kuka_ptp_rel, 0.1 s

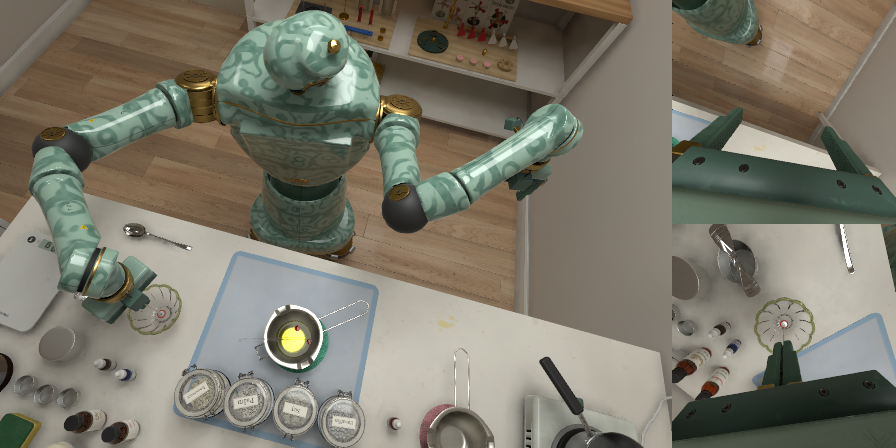R joints 127 41 -94 81 -123 123 116, 627 -266 151, -1 -2 -100, -88 47 0, 1. L joints 125 -5 58 120 5 141 1, 318 473 240, 0 0 -100, 0 100 0, 110. Torso joints 122. Base. Camera 781 82 913, -45 4 -89, -8 99 9

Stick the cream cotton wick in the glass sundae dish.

R: PTP_REL {A1 -0.17, A2 0.05, A3 0.03, A4 0.09, A5 -0.03, A6 -0.16, A7 0.12}
R: GRIP(0.3)
